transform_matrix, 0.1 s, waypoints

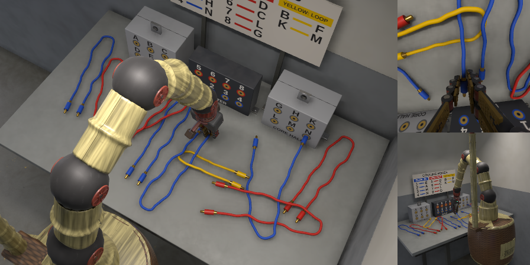R 611 -51 63, 22 -3 -97, 12 99 0, 15. Base. Camera -112 -385 1450, 44 23 -87, 50 -86 2
matrix: -0.968 0.117 0.221 0.611 0.114 0.993 -0.027 -0.051 -0.223 -0.001 -0.975 0.063; gripper: 0.015
base: 0.000 0.000 0.000

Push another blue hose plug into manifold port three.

matrix: -0.967 0.078 0.244 0.628 0.075 0.997 -0.021 -0.042 -0.245 -0.002 -0.969 0.084; gripper: 0.000
